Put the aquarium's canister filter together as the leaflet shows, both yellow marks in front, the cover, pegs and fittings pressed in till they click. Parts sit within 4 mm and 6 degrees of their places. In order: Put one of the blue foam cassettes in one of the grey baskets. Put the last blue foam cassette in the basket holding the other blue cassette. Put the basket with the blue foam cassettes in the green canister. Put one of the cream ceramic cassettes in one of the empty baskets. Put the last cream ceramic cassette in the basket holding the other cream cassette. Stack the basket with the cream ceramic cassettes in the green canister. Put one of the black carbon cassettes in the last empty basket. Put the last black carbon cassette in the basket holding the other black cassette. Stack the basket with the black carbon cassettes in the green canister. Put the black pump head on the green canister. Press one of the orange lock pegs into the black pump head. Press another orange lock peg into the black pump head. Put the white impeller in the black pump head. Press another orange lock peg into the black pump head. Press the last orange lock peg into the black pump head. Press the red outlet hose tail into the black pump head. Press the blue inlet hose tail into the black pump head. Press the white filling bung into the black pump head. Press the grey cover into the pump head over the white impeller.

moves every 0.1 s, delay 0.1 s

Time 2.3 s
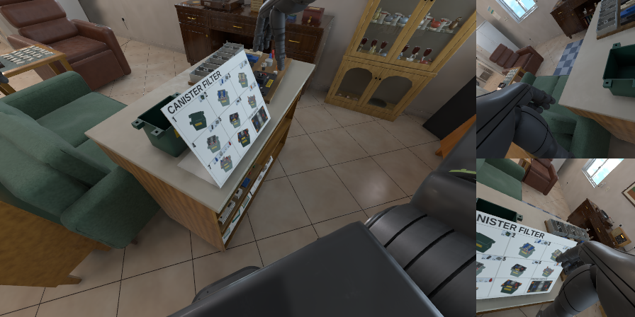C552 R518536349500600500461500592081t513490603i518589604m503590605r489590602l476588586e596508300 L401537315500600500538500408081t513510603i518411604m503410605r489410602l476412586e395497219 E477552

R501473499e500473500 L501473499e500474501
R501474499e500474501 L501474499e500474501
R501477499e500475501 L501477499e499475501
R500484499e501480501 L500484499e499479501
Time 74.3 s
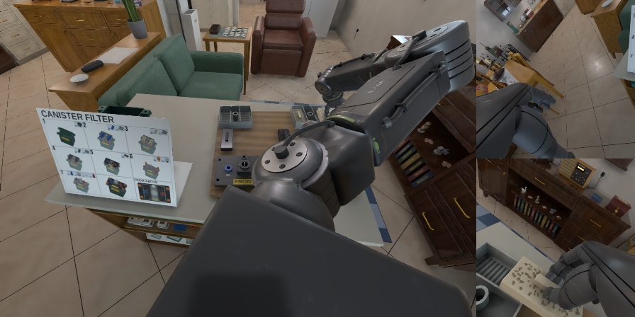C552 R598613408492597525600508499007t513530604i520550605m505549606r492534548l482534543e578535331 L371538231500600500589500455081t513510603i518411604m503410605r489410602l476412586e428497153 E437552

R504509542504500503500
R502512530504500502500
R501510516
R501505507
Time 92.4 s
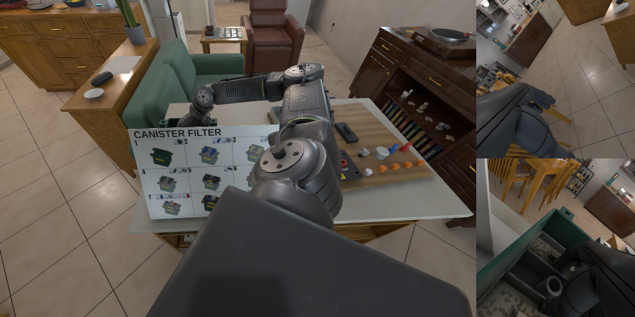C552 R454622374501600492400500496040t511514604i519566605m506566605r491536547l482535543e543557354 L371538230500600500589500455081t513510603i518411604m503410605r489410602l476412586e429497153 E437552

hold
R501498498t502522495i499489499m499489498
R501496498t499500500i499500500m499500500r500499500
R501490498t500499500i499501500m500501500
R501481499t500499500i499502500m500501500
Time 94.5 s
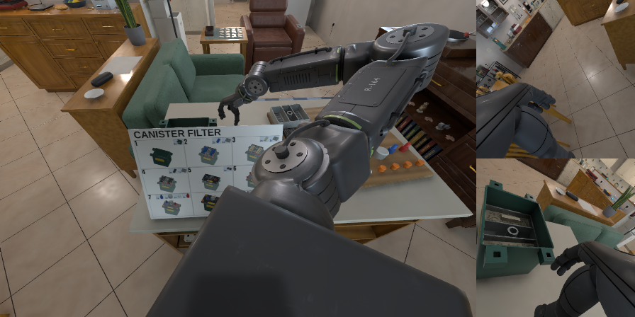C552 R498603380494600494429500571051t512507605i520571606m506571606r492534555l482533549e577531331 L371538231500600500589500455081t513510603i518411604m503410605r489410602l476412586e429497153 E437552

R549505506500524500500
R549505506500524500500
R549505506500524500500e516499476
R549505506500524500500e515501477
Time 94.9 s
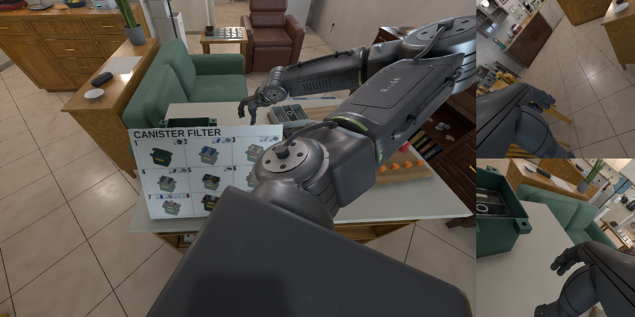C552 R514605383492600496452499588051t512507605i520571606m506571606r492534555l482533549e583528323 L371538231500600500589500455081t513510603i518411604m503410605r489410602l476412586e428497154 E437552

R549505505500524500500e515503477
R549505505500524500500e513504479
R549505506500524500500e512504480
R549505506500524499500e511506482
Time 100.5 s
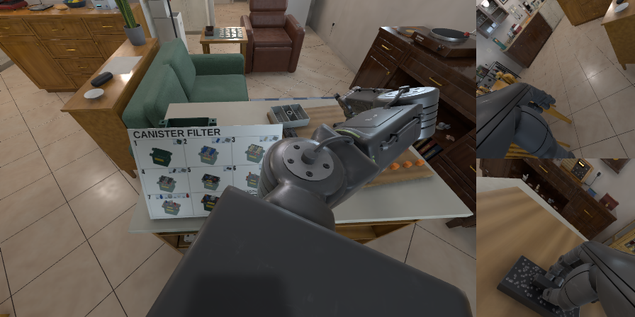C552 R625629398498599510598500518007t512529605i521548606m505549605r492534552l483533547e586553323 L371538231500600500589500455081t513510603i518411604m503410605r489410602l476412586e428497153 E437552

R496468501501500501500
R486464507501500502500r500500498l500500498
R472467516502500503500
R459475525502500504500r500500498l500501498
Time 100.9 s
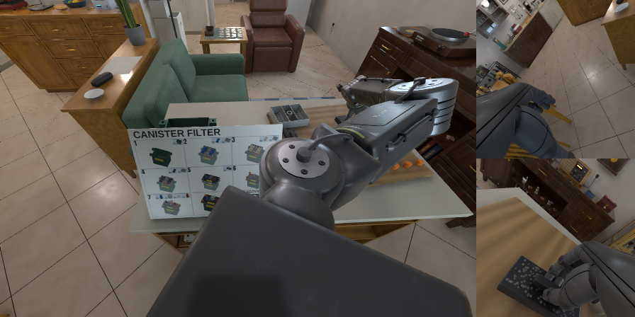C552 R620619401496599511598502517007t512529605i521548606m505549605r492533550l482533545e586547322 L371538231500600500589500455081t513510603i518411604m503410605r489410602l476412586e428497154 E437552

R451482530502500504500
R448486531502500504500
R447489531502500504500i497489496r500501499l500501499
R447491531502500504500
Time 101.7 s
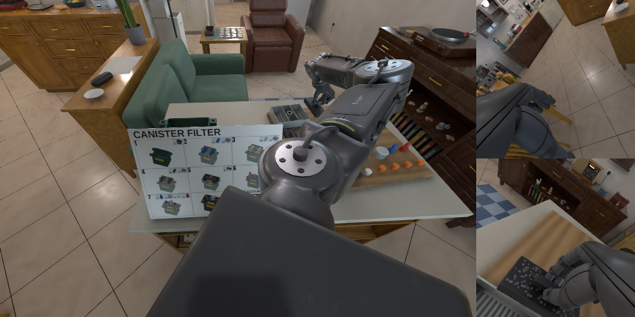C552 R586612423487598515598510517007t512529605i520548606m505549605r492535548l482535543e573548338 L371538231500600500589500455081t513510603i518411604m503410605r489410602l476412586e428497153 E437552

R471513517
R482512510501500502500
R492507504501500501500
R497502500
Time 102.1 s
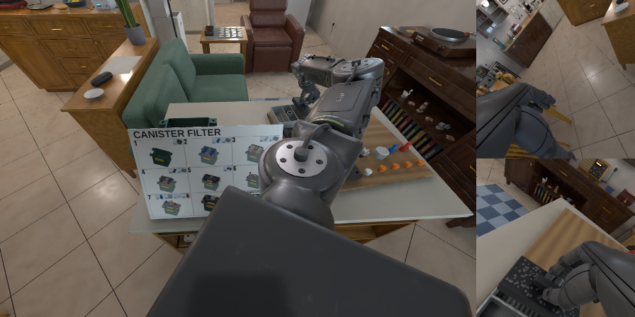C552 R578617428485598516598512518007t512529605i520548606m505549605r491535547l482535543e567550343 L371538230500600500589500455081t513510603i518411604m503410605r489410602l476412586e429497153 E437552

hold
hold
hold
R499502499500502500500
R498506498501503500500
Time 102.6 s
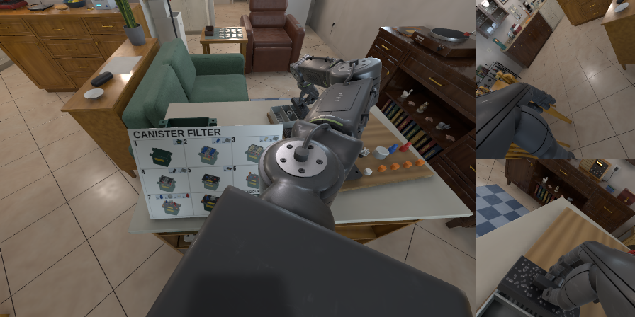C552 R577617428485597517598512518007t512529605i520548606m505549605r491535547l482535543e566550343 L371538231500600500589500455081t513510603i518411604m503410605r489410602l476412586e428497153 E437552

R500506496501503500500
R503505495500502499500
R503503496498501496500
R500504498497500492500
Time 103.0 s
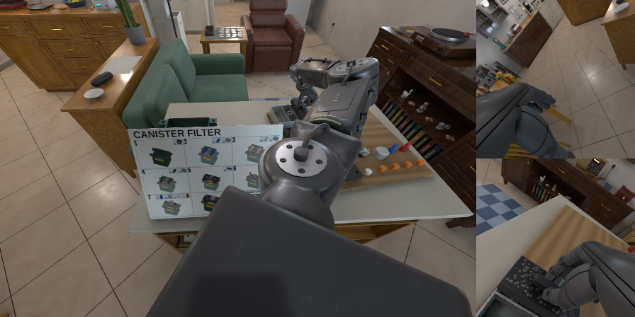C552 R578619427486598517598511515007t512529605i520548606m505549605r491535547l482535543e566550344 L371538231500600500589500455081t513510603i518411604m503410605r489410602l476412586e429497153 E437552

R496505500496500489500
R495508500496500488500
R496511500497500491500
R498515499498500495500
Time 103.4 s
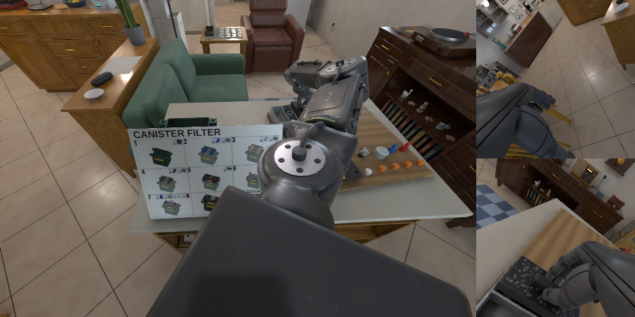C552 R577622427498599513599500515007t512529605i520548606m505549605r491535547l482535543e560551347 L371538231500600500589500455081t513510603i518411604m503410605r489410602l476412586e429497153 E437552

R500516499
R501514499
R501510499
R500506499
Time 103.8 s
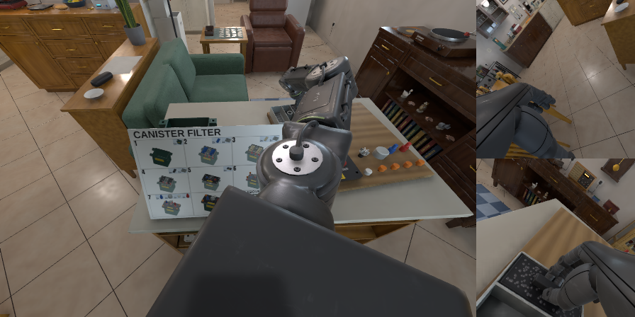C552 R577628427501599512599498515007t512529605i520548606m505549605r491535547l482535543e556553349 L371538230500600500589500455081t513510603i518411604m503410605r489410602l476412586e429497153 E437552

hold
hold
hold
Rt502515495i498491497m500495498r500501500
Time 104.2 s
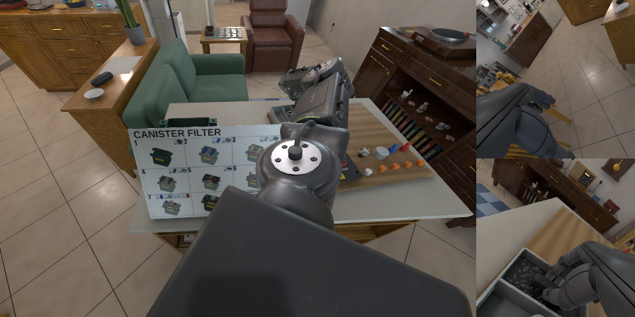C552 R577629427501599512599497515007t512529605i520548606m505549605r491535547l482535543e555553350 L371538231500600500589500455081t513510603i518411604m503410605r489410602l476412586e429497153 E437552

R501497498t501505499i499497499m500498499
R501491498t500499500i500501500m500501500r500499500
R500483497t500499500i500501500m500501500r500499500
R497474491t500499500i500502500m500502500
R494468481502499501500t500498500i500502500m500502500
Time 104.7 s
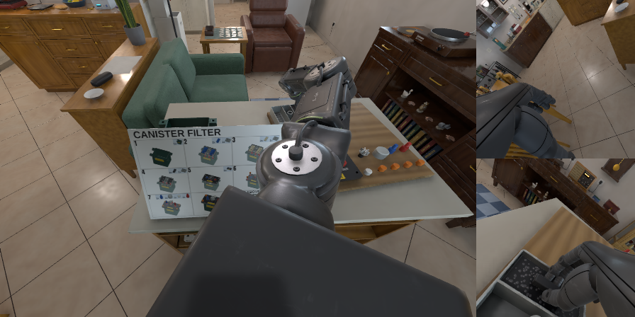C552 R577626427501599511599497515011t512527605i520549606m505550605r491535547l482535543e559552348 L371538230500600500589500455081t513510603i518411604m503410605r489410602l476412586e429497153 E437552

R488472465503498502500t500495500i500508500m500506500r500500501l500500501
R483480450504498502500t500496500i500506499m500504500l500498504e544473465
R479489440504498502500r500499505l500499503e536467467
R477496436504498502500r500499504l501498504e524459472
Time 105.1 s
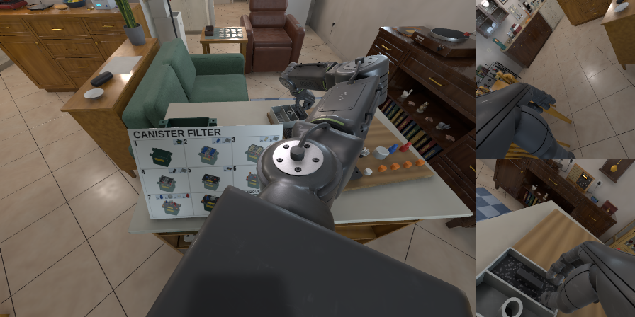C552 R572618415499599515599498516020t512523605i520555606m505555605r491535548l481534545e573544337 L371538230500600500589500455081t513510603i518411604m503410605r489410602l476412586e428497153 E437552

R477500437503497502500l501499503e513457478
R478502441502498502500t501500500r500500502e505459484
R482502450501498502500r500500502e502469488
R487501460501499502500l500500502
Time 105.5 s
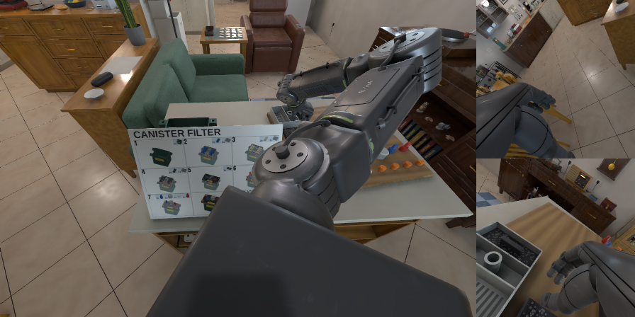C552 R564618396498598520598499519021t512523605i520556605m505555605r492534553l482533548e577531331 L371538231500600500589500455081t513510603i518411604m503410605r489410602l476412586e428497154 E437552

R493501475r500500502
R497501487
hold
hold
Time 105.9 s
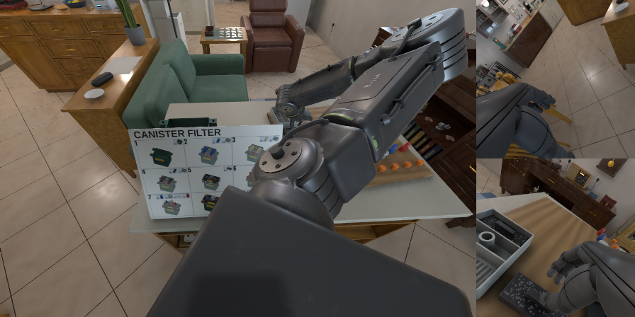C552 R562618388496598521598500520021t513523605i520556605m505555605r492534555l482533550e578528329 L371538231500600500589500455081t513510603i518411604m503410605r489410602l476412586e428497154 E437552

hold
hold
R501508499500501500500
R501517499500502500500
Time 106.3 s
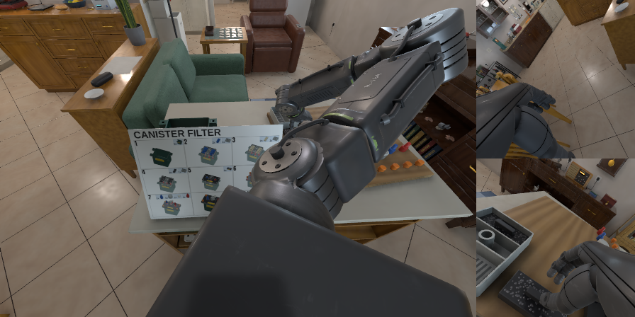C552 R562619388496598521598500520021t513523605i520556605m505555605r492534555l482533550e577529330 L371538231500600500589500455081t513510603i518411604m503410605r489410602l476412586e428497154 E437552

R501525499
R502527499500502500500
R501524499
R501518499
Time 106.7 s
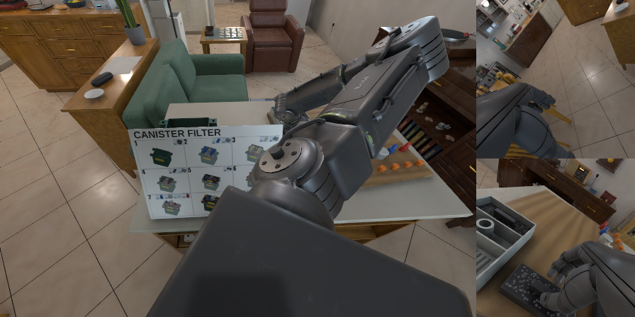C552 R562628388496598520598500518021t513523605i520556605m505555605r492534555l482533550e575533334 L371538231500600500589500455081t513510603i518411604m503410605r489410602l476412586e428497153 E437552

R501510499
hold
hold
hold
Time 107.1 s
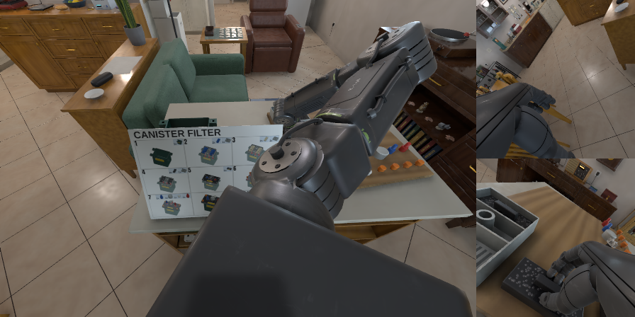C552 R562630388496598521598500517021t513523605i520556605m505555605r492534555l482533550e574534335 L371538231500600500589500455081t513510603i518411604m503410605r489410602l476412586e428497154 E437552

Rt500504500i500497500m500497500
Rt500507500i500495500m500495500
Ri500495500
Rt500506500i500495500m500495500
Rt500506500i500495500m500497500
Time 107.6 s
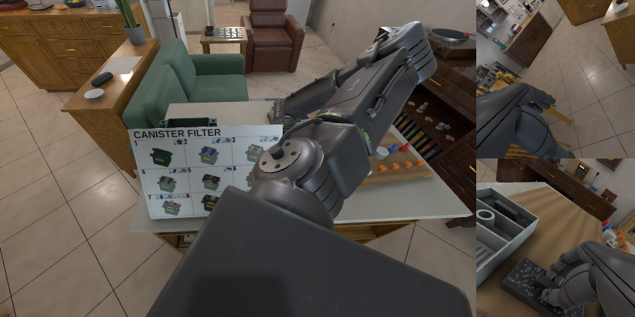C552 R562630388496598521598500517010t513528605i520551605m505551606r492534555l482533550e574534335 L371538231500600500589500455081t513510603i518411604m503410605r489410602l476412586e428497153 E437552

Rt500502499i500498500m500499500
R500500499t500509497i499497499m500496498l500500499
Rt501516494i498494497m500493496r500500498l501500498
R500499499t502520492i498491496m500491495
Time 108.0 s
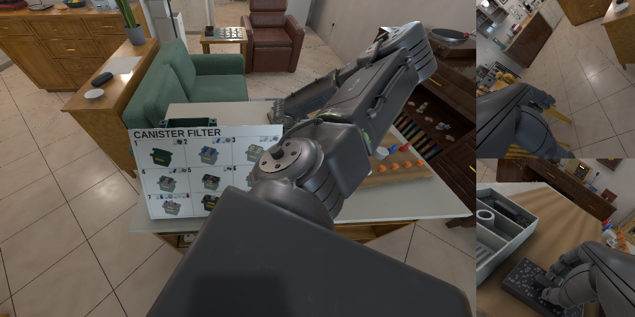C552 R562630388496598521598500517008t513530605i520550606m505550605r492534555l482533549e574534335 L371538231500600500589500455081t513510603i518411604m503410605r489410602l476412586e428497154 E437552

R500492498r500500497l501500498
R500483499m499491496l501500498
R500471502501500501500r500500498
R498462509501499503500r500500498l500500498
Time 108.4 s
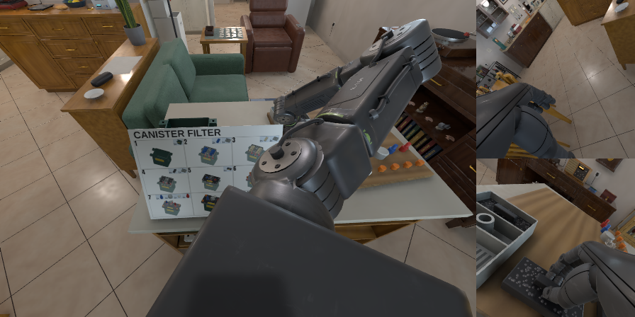C552 R562626388496598521598500517007t513530605i520550605m505550605r492534552l483533547e575532333 L371538231500600500589500455081t513510603i518411604m503410605r489410602l476412586e428497153 E437552

R495462524502499504500
R490467540502499505500i498491497r500500498l500500498
R487476553503499506500
R485483558503499506500r500501498l500501498
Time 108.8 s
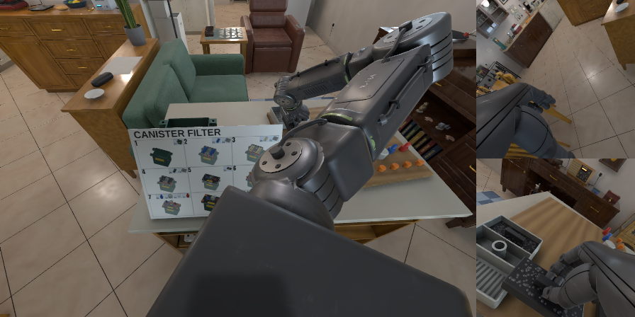C552 R559615400491597522598505518007t513531605i520550605m505550605r492533550l482533545e575531333 L371538231500600500589500455081t513510603i518411604m503410605r489410602l476412586e428497154 E437552

R485492558503499506500
R486500553503499505500
R489509541503499504500
R493513528503500503500r500501499l500501499
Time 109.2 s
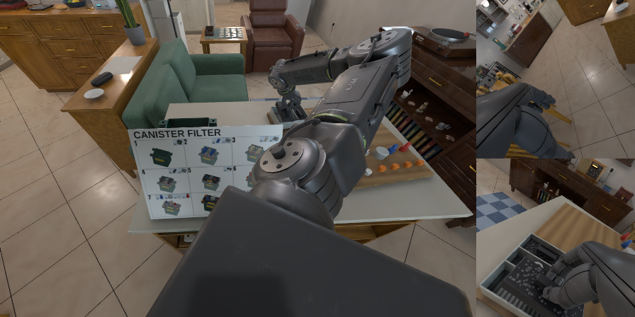C552 R554614418484596524597511520007t513531604i520550605m505550605r492534548l482534544e568538341 L371538231500600500589500455081t513510603i518411604m503410605r489410602l476412586e429497153 E437552

R497511515
hold
hold
Rr499501499
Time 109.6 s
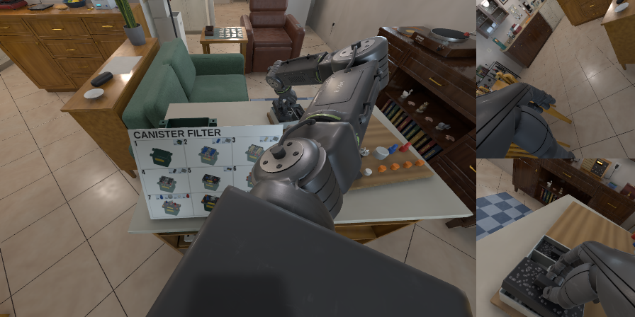C552 R553617423483595526597512519007t513531604i520550605m505550605r492535547l482535543e565541343 L371538230500600500589500455081t513510603i518411604m503410605r489410602l476412586e429497153 E437552

R500499498
hold
R500501499501499500500
R500504501500498500500
R501506500500497500500
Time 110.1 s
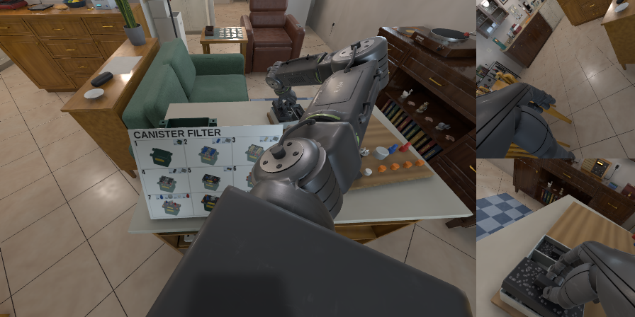C552 R553618423483595526597512521007t513531604i520550605m505550605r491536547l482535543e565541344 L371538231500600500589500455081t513510603i518411604m503410605r489410602l476412586e429497153 E437552

R504505498
R504504497499499497500
R502503498498500493500
R498505499496500490500
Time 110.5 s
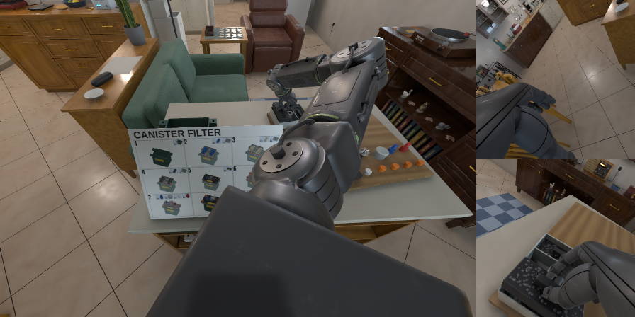C552 R554620423485596525597509522007t513531604i520550605m505550605r491536547l482535543e564542344 L371538231500600500589500455081t513510603i518411604m503410605r489410602l476412586e428497153 E437552

R495507500496500488500
R496510500496500490500
R497514500498500493500
R499516499
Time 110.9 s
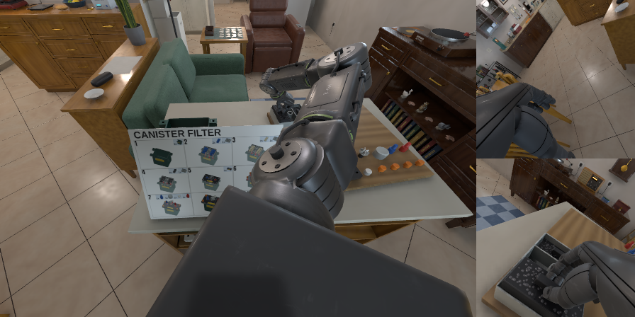C552 R553624423497598520598499522007t513531604i520550605m505550605r491536547l482535543e560546348 L371538231500600500589500455081t513510603i518411604m503410605r489410602l476412586e429497153 E437552

R500515499
R501512498t501517493
R500508498
R500505499
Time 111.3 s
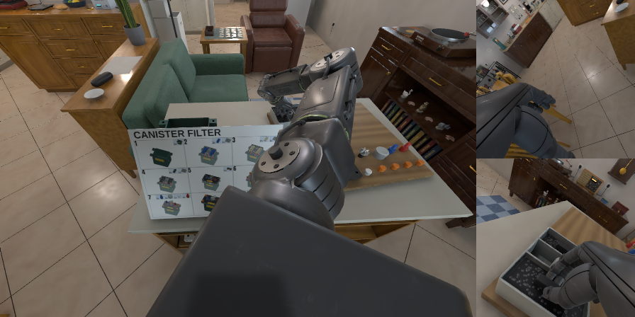C552 R553629423498598520597498522007t513530605i520550605m505550605r491536547l482535543e557548349 L371538230500600500589500455081t513510603i518411604m503410605r489410602l476412586e429497153 E437552

hold
R501501499
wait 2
R501499499t500510497i500495498m500496498
R501498499t500501500i500501500m500501500
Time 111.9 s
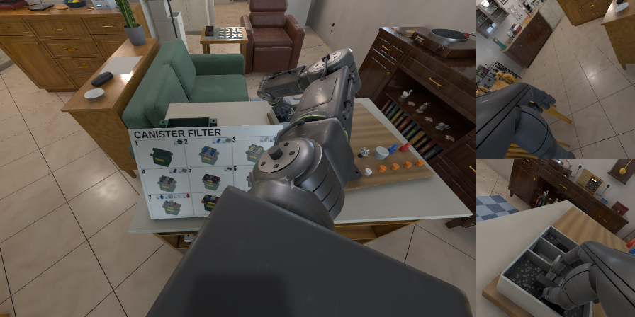C552 R553629423498598520597497522007t513530605i520550605m505549605r491536547l482535543e557548349 L371538231500600500589500455081t513510603i518411604m503410605r489410602l476412586e429497153 E437552

R501493499t500499500
R501487499t500499500i499502500m500502500
R502476499498501501500t500498500i500502500m500502500
R505469500496501500500t500498500i500503500m500503500
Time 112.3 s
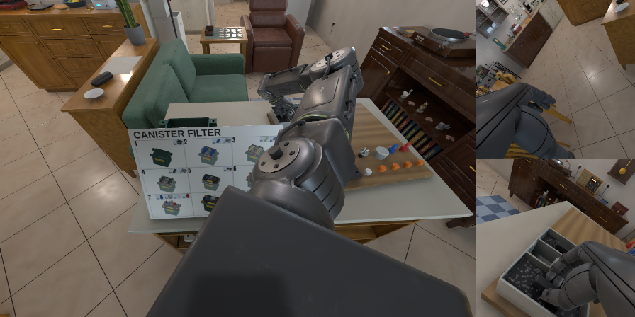C552 R553625423498598519598498522012t512528605i519552605m505551605r491536547l482535543e558547348 L371538231500600500589500455081t513510603i518411604m503410605r489410602l476412586e429497153 E437552

R516471502495501500500t500491500i500508500m500508500r500500501l500500501
R527478505494501500500t500487499i500513500m500513500r500498505l500498504
R531488506494501500500t500483499i500516500m500516500r500499504l500499503
R528494505495501500500i500511500r501498504l501499505
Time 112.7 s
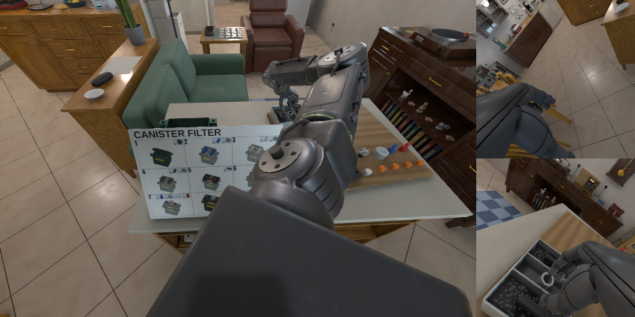C552 R560618424498599513598499521037t512515604i520565605m505564605r491534550l481534546e560545347 L371538231500600500589500455081t513510603i518411604m503410605r489410602l476412586e429497153 E437552

R518498503t500493500r501498503l501499503
Rr500499503l501499503
hold
Rl500500501
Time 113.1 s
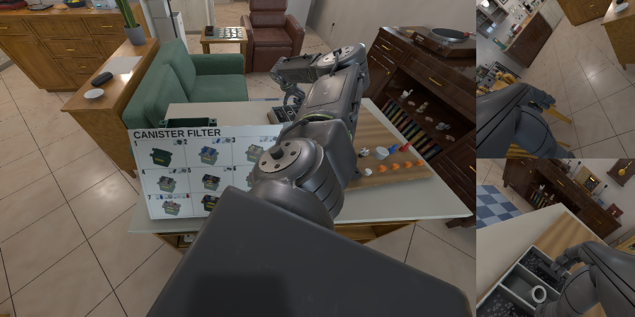C552 R564617425498599510598500520049t512508604i520570605m505570605r492533554l482533549e560545347 L371538231500600500589500455081t513510603i518411604m503410605r489410602l476412586e429497153 E437552

Rr500500501l500500501
hold
R501504498r500501501
R501512498
R501520498
R501526499
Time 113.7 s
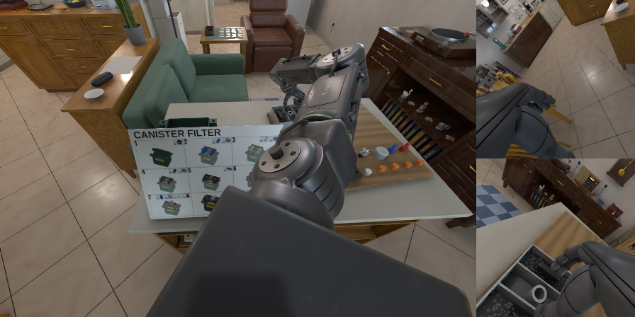C552 R564620425498599510598500520049t512508604i520570605m505570605r492534555l482533550e559546348 L371538231500600500589500455081t513510603i518411604m503410605r489410602l476412586e429497153 E437552

R501526499
R501522499
R501514498
hold
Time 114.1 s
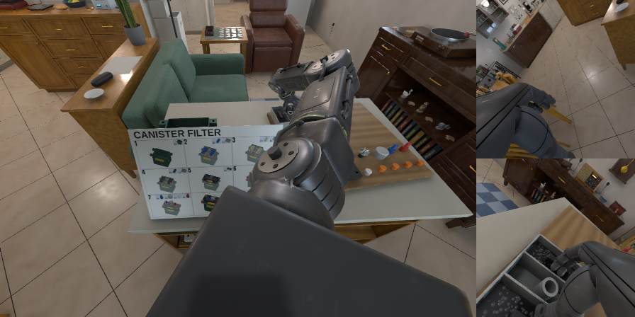C552 R565629425498599510598500520049t512508604i520570605m505570605r492534555l482533550e556550350 L371538231500600500589500455081t513510603i518411604m503410605r489410602l476412586e429497153 E437552

hold
hold
hold
Rt500503500i500497500m500497500
Rt500505500i500495500m500495500
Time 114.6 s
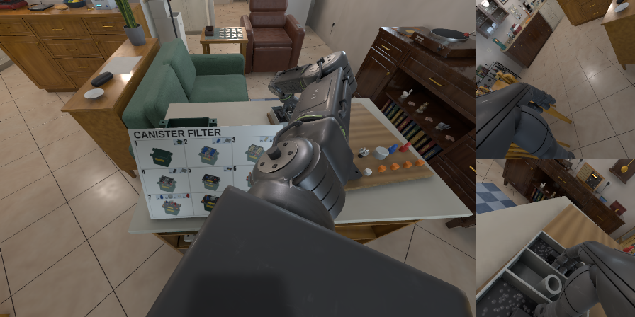C552 R565630425498599510598500520049t512509604i520570605m505570605r492534555l482533550e556550350 L371538231500600500589500455081t513510603i518411604m503410605r489410602l476412586e429497153 E437552

Rt500505500m500498500
Rt500505500i500501500m500501500
Rt501507499i500497499m500496499
Rt502522495i499488498m500488497r500500498l500500498
Rt503535488i499480496m500480494l501500498
Rt504538486i498478496m499479494r500500498
R501498499t504539485i498477495m499478493r500500498l501501498
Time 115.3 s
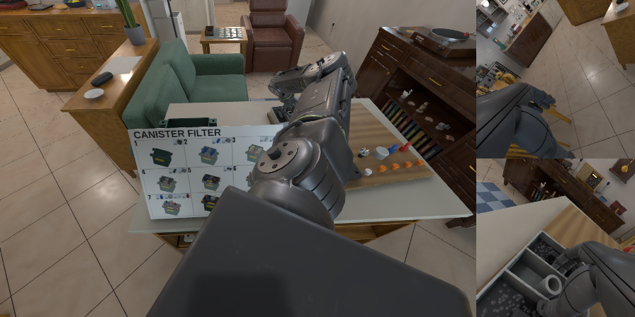C552 R565630425498599510598500520040t513514604i520567605m506567605r492534553l482533548e556550350 L371538231500600500589500455081t513510603i518411604m503410605r489410602l476412586e429497153 E437552

R500491499r500500498l501500498
R500481499r500500498l500500498
R501469499500498500500t504540484r500500498l500500498
R500461498500494500500e519485489
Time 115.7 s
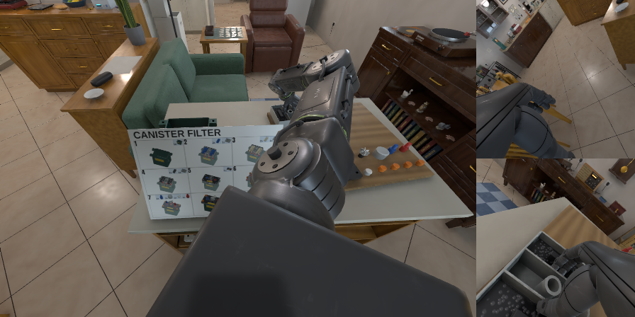C552 R564625425498599510598500521040t513514605i519566605m505566605r492534551l482533546e557548348 L371538230500600500589500455081t513510603i518411604m503410605r489410602l476412586e429497153 E437552

R496459496500487501500r500500498l500500498
R491464493500481501500
R484472491500478501500
R478479489499476500500r500501498l500501499
